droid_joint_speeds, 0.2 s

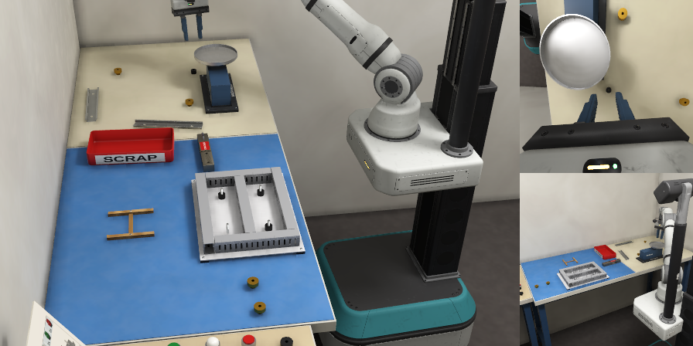R joints 40 49 50 4 88 -134, 589 -419 993, -4 13 -99, 100 7 -3, 34. Torso joints 431. Base. Camera 821 1727 1959, -17 -80 -57, -98 20 0

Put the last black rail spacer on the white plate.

[0.06, 0.31, 0.12, -0.01, -0.40, -0.66, 0.69, 0.000, 0.000, 0.000, 0.00]
